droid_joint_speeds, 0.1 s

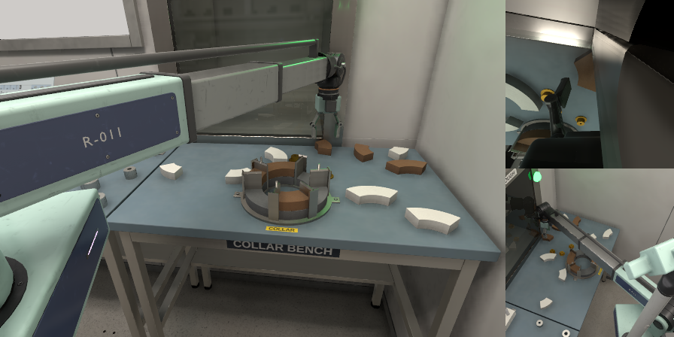R joints -42 88 243 243 0 -88 -36, 753 634 821, 0 0 -100, 98 -20 0, 66. Torso joints 585. Base. Camera 312 -239 1174, 18 88 -45, 97 -22 -4

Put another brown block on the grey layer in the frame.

[0.00, 0.00, 0.000, 0.000, 0.00, 0.00, 0.00, 0.32, 0.000, 0.000, 0.000, 0.00]
